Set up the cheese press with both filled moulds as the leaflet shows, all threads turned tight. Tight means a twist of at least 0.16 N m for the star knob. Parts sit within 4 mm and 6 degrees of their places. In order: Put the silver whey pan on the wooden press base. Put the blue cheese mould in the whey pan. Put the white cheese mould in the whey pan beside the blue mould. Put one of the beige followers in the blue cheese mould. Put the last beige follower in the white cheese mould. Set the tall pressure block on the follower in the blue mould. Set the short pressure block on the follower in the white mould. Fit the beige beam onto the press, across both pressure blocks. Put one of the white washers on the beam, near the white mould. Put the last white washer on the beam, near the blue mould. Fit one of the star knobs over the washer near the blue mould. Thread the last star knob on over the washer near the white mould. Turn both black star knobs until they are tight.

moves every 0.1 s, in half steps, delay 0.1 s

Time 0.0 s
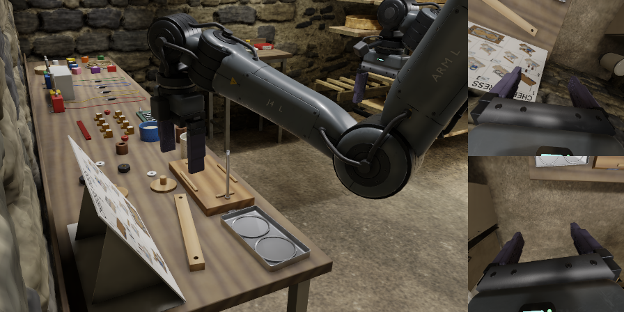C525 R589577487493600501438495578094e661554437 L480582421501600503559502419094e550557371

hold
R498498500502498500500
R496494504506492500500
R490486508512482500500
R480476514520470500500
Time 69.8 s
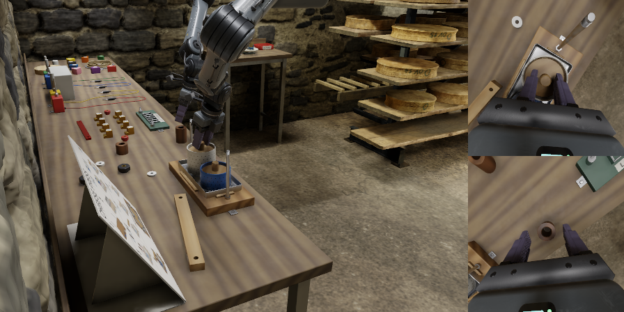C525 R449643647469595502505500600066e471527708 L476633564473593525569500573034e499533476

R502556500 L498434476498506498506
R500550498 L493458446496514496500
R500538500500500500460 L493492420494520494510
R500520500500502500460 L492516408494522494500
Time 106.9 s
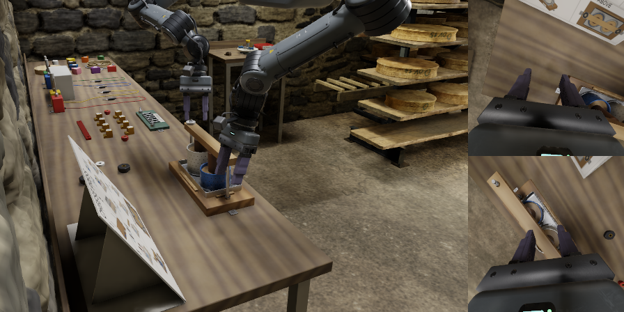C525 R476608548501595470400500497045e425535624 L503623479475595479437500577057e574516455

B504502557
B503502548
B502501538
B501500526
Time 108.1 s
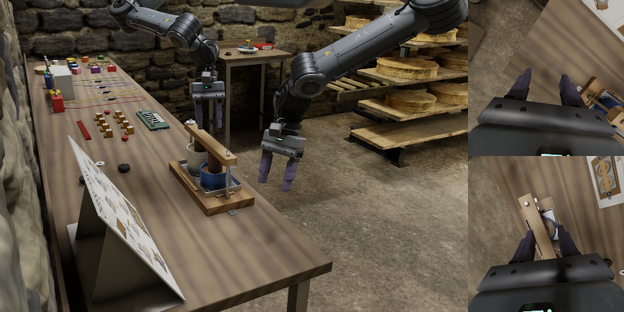C525 R486608532508595471403500475045e419535594 L529623471481595474421500561057e603516464

R450518527500520500500
R435524533500528500503
R425530539500532500500
R419532541500534500500
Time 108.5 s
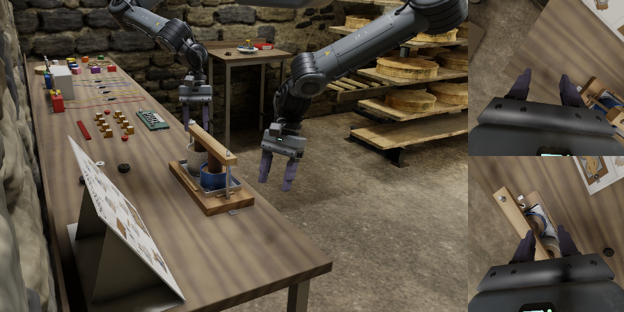C525 R472614539501596471400500496045e415534610 L529623471481595474421500561057e603516464

R419532541500534500500
R419532541500534500500
R419532543500534500500
R417532544498534500500
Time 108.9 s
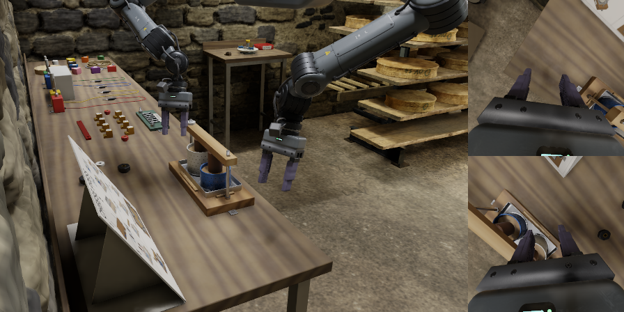C525 R453621549494596472402500522048e412529626 L529623471481595474421500561057e603516464

R419532543498534500500
R419530543500534500500
R419530541500534500503
R419532541500534500500
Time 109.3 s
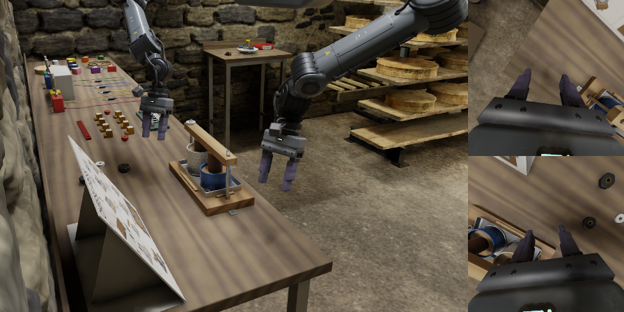C525 R437628557487596473410500544048e412526635 L529623471481595474421500561057e603516464

R419532543500534502500
R419532543500534502500
R421532543500534500500
R419532543500534500500e498490512
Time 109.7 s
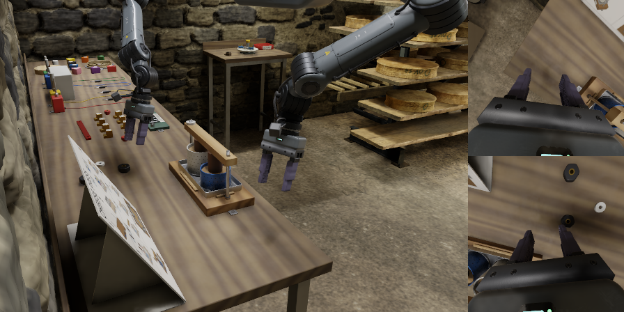C525 R419635567480596478425500566051e412524642 L529623471481595474421500561057e603516464

R419532543500534500500
R419530543500534500500
R421530545500534500503
R421530545500534500500
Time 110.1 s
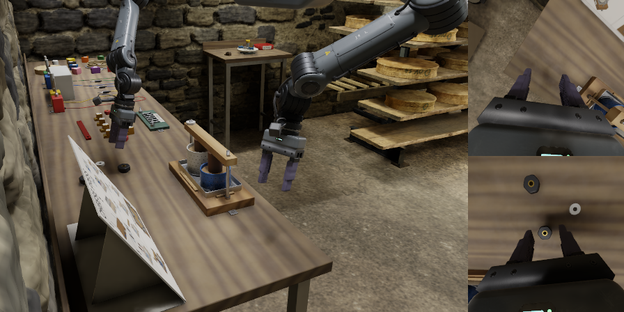C525 R401642577476596484445500584051e412523644 L529623471481595474421500561057e603516464

R425530543500532500500
R431528539500530502500
R447522529500524502500
R466514517500514500500
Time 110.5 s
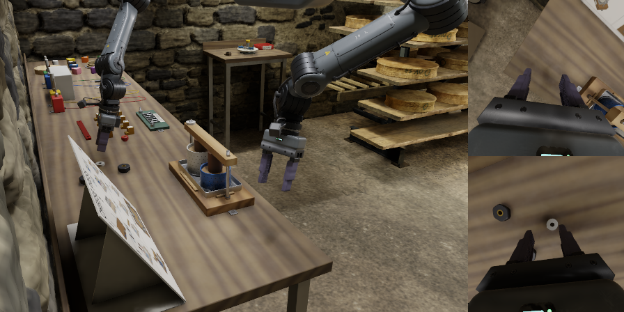C525 R383649586472595490468500595051e413526643 L529623471481595474421500561057e603516464

R484506508500506500500
hold
hold
hold
hold
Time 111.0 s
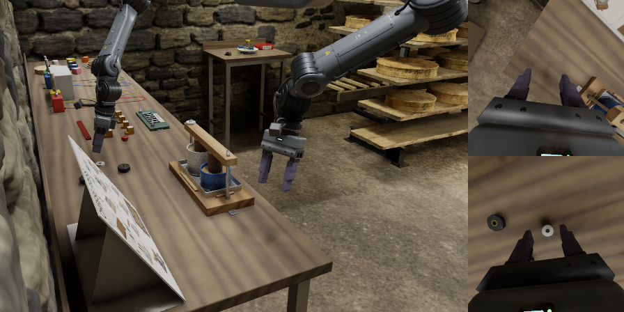C525 R381650587472595491471500596054e413526643 L529623471481595474421500561057e603516464

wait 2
R500516500
R500534500
R502550500
R500554500
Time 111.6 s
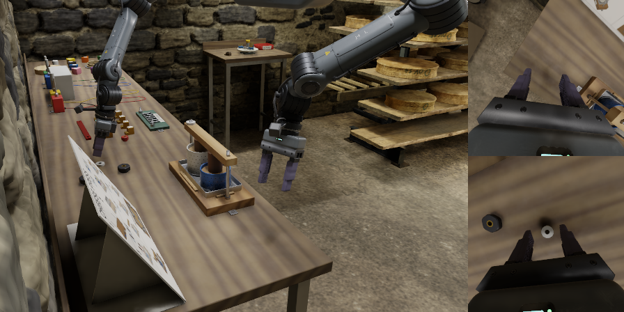C525 R381657587472596491471500596054e415531639 L529623471481595474421500561057e603516464

R500548500
R500536500
R500520500
hold
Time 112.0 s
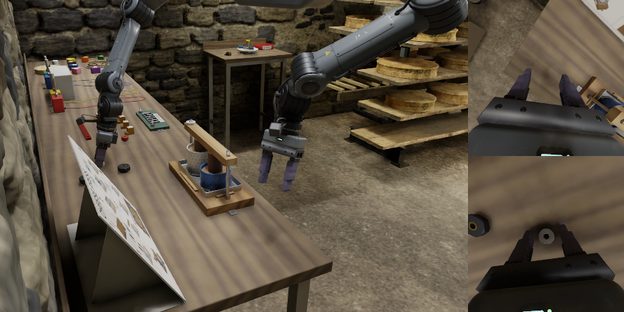C525 R381665587472596491471500596054e418536635 L529623471481595474421500561057e603516464

hold
R500498500500502500460
R500500500500502500460
R500500500500500500460
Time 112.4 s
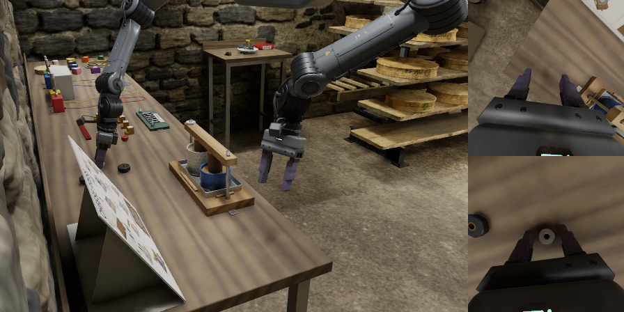C525 R381665587472595491472500596054e417536635 L529623471481595474421500561057e603516464

hold
hold
R498500500500500500460
hold
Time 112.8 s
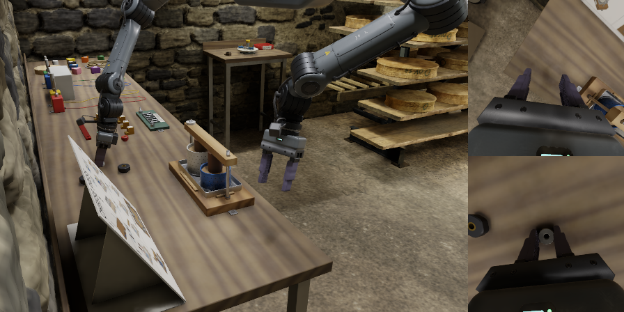C525 R381665587472595491471500596031e418536635 L529623471481595474421500561057e603516464

R500500500
hold
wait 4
R502484500
R508466496500496500500
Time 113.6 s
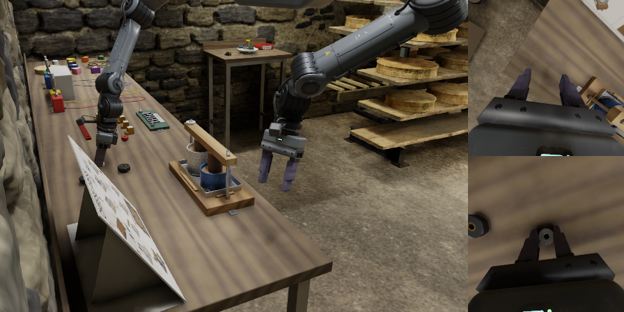C525 R381664587472596491471500596031e418536635 L529623471481595474421500561057e603516464

R526454484500488500500
R551448469500480500500
R571450459500474500500
R581454453500470500500e488476506
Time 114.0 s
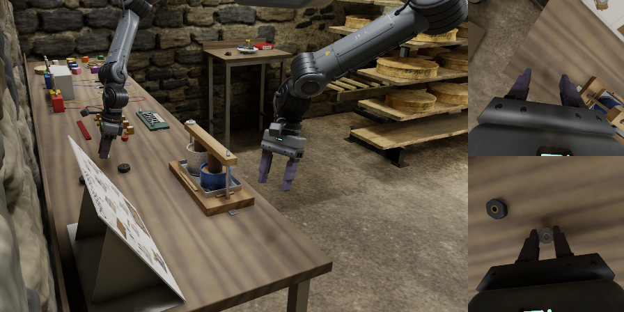C525 R389654583472595488461500592031e415530640 L529623471481595474421500561057e603516464

R583456450500468500500
R581456451500468498500
R583456452502468498500
R583454450500468500500
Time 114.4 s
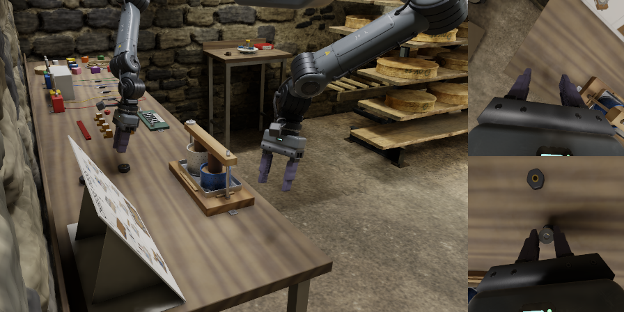C525 R408644572476595482439500580031e413526641 L529623471481595474421500561057e603516464

R583454450500468500500
R583456452500468500500
R583458450500468500500
R585460450500468500500
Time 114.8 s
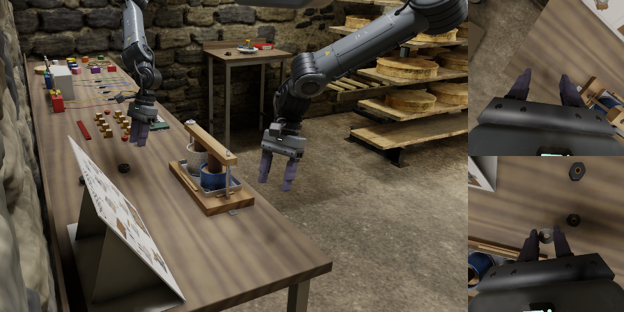C525 R427633561481595477421500562031e412526639 L529623471481595474421500561057e603516464

R585464450500468498500
R587468448500466498500
R589472448500466500500e503520438
R591474450500466500500
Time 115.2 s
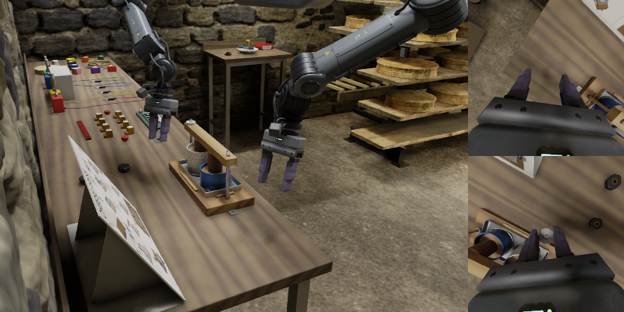C525 R449625549489595472407500537031e412530626 L529623471481595474421500561057e603516464

R589476448500466500500
R591480448502466500500
R591482448502466500500
R591482448500464500500
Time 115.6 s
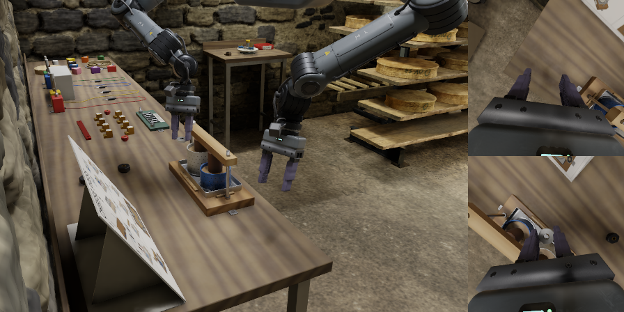C525 R467620539496596471401500514031e415535614 L529623471481595474421500561057e603516464

R591480450500464500500
R591480450500466498500
R587482452500468498500
R579484457500470500500
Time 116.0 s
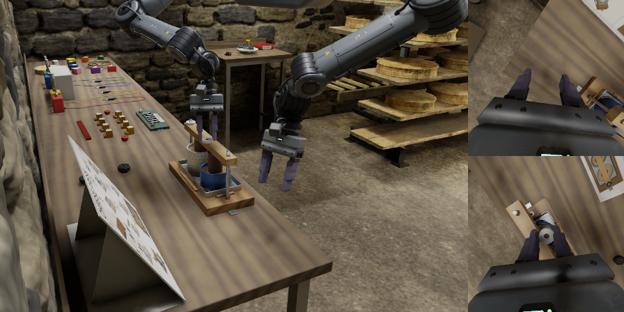C525 R489615526505595471401500484031e425540591 L529623471481595474421500561057e603516464

R561488467500476500500
R540490477500484500500
R518494490
hold
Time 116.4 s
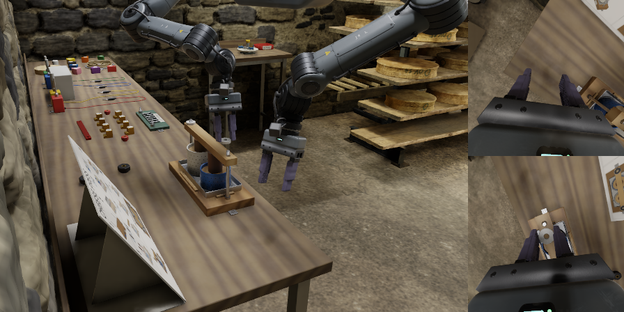C525 R499613521508596472404500471031e431541581 L529623471481595474421500561057e603516464

hold
hold
hold
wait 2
R504506492
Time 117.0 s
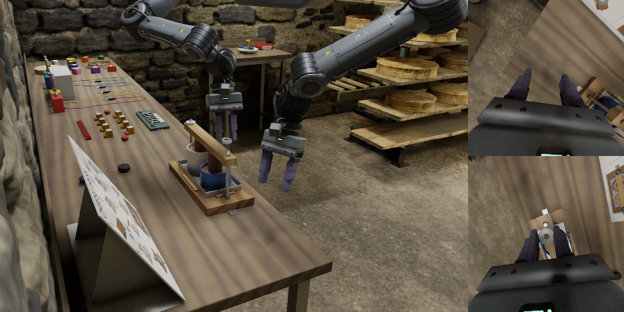C525 R499613521509595472404500471031e431541581 L529623471481595474421500561057e603516464

R506510482
R508514478
R506520480
R504524490
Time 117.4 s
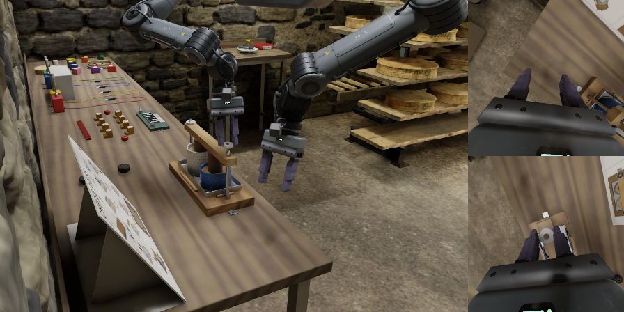C525 R500616517509596472404500471031e432541580 L529623471481595474421500561057e603516464

R500522496
R498522500
R500520500
R500512500
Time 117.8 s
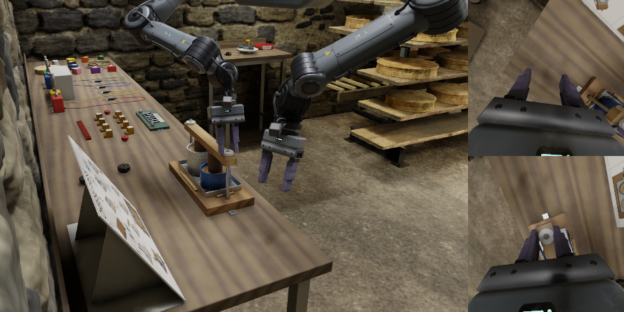C525 R501621516509596472404500471031e434543580 L529623471481595474421500561057e603516464

hold
hold
hold
R500500500500500500514
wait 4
